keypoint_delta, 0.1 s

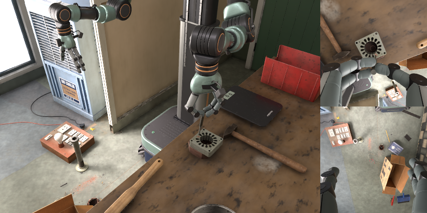R -411 666 1158, 0 100 0, 74 0 -67, 126, tips 0 -75 146, 12 74 147, -12 74 147. L 128 557 658, 5 100 -6, -93 3 -36, 0, tips 0 11 130, 12 -5 130, -12 -9 131. Camera 1562, -1 62 78, 100 1 0

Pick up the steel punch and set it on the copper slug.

R500500500500500500500500500 L499504499505500501496501498t500497499i500500500m500505497
